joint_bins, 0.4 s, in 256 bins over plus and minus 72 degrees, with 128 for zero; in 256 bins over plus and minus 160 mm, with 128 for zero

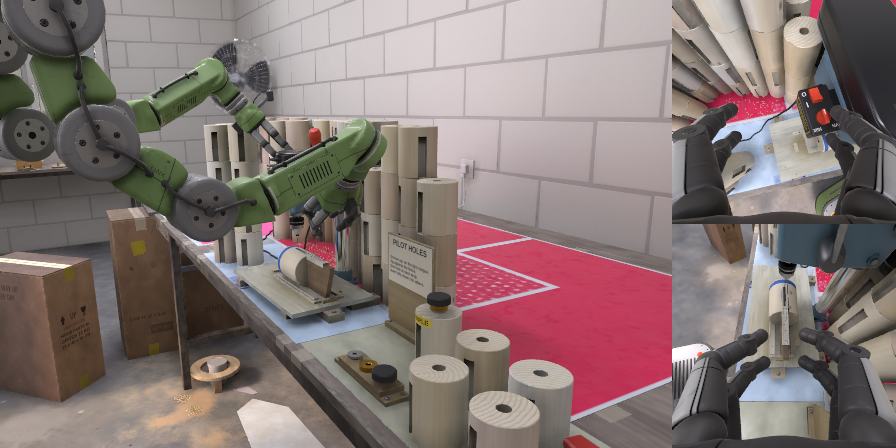R joints 13 11 29 71 88 -123 54, 602 -134 220, 26 66 -70, 96 -25 12, 34, tips 18 -25 146, 18 25 146, -18 25 146, -18 -25 147. L joints 7 13 72 30 51 -96 85, 727 182 353, 58 -30 -76, -49 -87 -4, 104, tips 18 60 146, 18 -60 147, -18 -60 146, -18 61 147. Torso joints 731. Base. Camera -152 -965 466, 67 71 -22, 72 -69 -2

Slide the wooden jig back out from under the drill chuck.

115 145 114 108 97 142 123 68 128 128 128 128 128 128 128 128 128 128 128 128 138 93 146 146 145 115 106 211 128 128 128 128 128 128 128 128 128 128 128 128 128 128 128 128
